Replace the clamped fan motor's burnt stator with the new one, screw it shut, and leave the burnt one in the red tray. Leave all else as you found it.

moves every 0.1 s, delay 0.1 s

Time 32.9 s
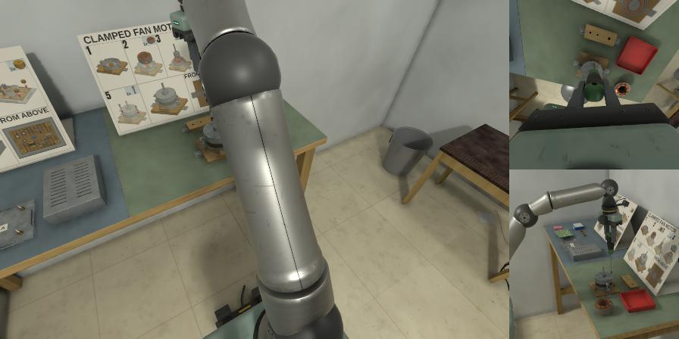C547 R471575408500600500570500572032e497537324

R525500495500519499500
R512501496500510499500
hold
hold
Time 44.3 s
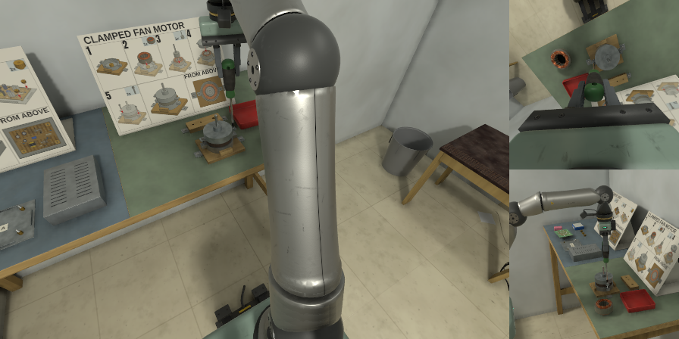C547 R484578405500600500400500491032e511532320

R500500501500557500500
R499500501500557500500
R500500501500556500500
R500500500500556500500
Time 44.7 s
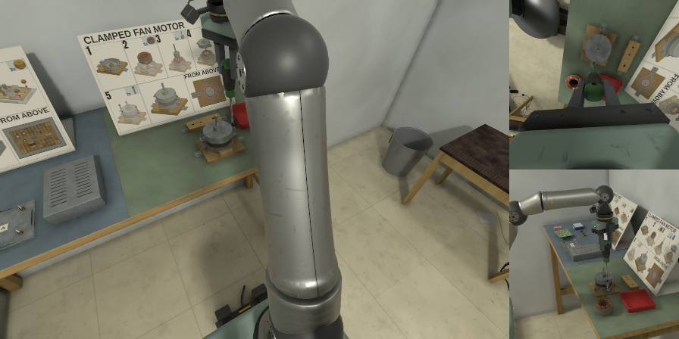C547 R484578405500600500429500571032e508532319

R500500500500557500500
R501500500500557500500
R501499500500553500500e498500499
R500500500500532500500
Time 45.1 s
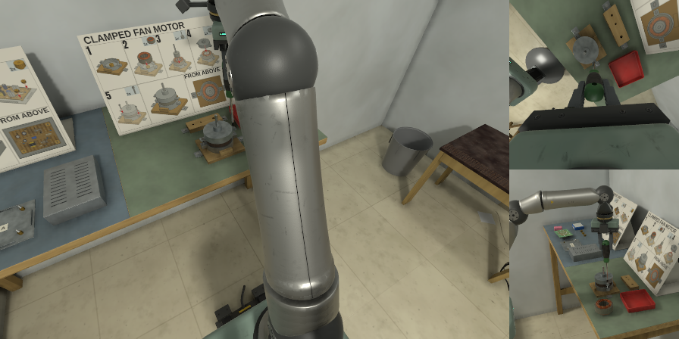C547 R484578405500600500508500600032e505532318

R500500500500511500500
hold
hold
hold
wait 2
